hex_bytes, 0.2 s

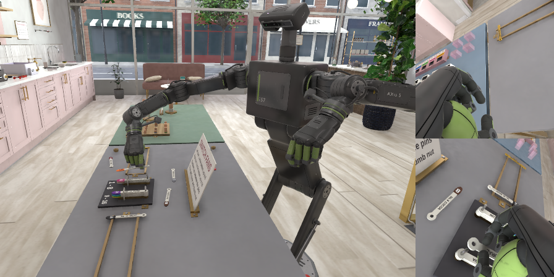R -254 482 1037, 12 99 1, 14 0 -99, 1, tips 17 34 106, 19 57 108, 6 43 67, -10 41 59, -21 40 54. L 248 295 657, 0 100 -1, 88 1 47, 8, tips 17 -30 107, 18 -64 108, 7 -43 74, -10 -40 66, -22 -39 60. Base. Camera 561, 1 32 95, 100 -2 0

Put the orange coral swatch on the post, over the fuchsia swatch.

7E17FD8757F980284AFEA800800800800800800800800800800800800800800800800800800800800800E98800800800800800800800800800800800800800800800800800800
